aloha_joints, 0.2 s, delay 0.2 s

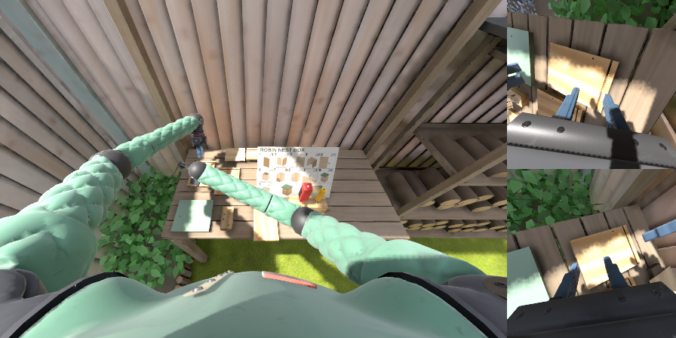R joints 32 0 -65 86 14 -69 -16, 683 325 868, 43 37 -83, 90 -18 39, 45. L joints 58 30 -72 55 76 -97 -68, 864 335 853, -42 0 -91, 91 -2 -42, 45. Torso joints 892. Base. Head 0 52. Camera 142 7 1643, 61 0 -79, 0 -100 0
[1.015, 0.531, -1.260, 0.955, 1.332, -1.699, -1.194, 0.41, 0.564, -0.003, -1.140, 1.507, 0.236, -1.197, -0.273, 0.41, 0.892, 0.000, 0.000, 0.000, 0.000, 0.906]

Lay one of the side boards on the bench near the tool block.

[1.012, 0.525, -1.261, 0.943, 1.328, -1.693, -1.200, 0.41, 0.550, -0.007, -1.143, 1.473, 0.228, -1.156, -0.271, 0.41, 0.892, 0.000, 0.000, 0.000, 0.000, 0.905]
